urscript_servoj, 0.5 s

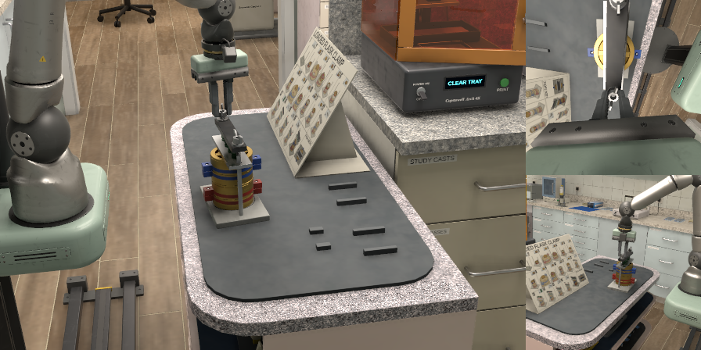R joints 26 6 47 121 -5 55 100, 400 120 204, 0 0 -100, -97 -25 0, 17. Torso joints 481. Base. Camera 283 -1300 741, 13 89 -44, 99 -15 -3
servoj([0.4510, 0.1059, 0.8155, 2.1204, -0.0935, 0.9522, 1.7369])
rq_move(215)
set_torso([0.481])
set_base([0.000, 0.000, 0.0000])

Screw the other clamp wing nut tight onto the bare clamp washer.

servoj([0.3545, 0.0965, 0.7103, 2.1209, -0.0744, 0.9491, 2.5776])
rq_move(234)
